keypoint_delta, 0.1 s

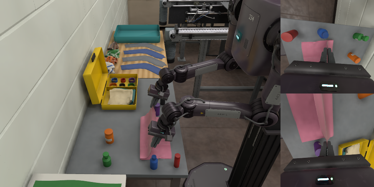R 58 802 991, -32 95 1, -95 -32 3, 2. L 51 802 704, -33 95 1, -94 -33 3, 2. Base. Camera 905, -1 59 81, 100 2 0

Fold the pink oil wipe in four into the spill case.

R506504500492498499501501499 L506504500503501500494498500 B500500500
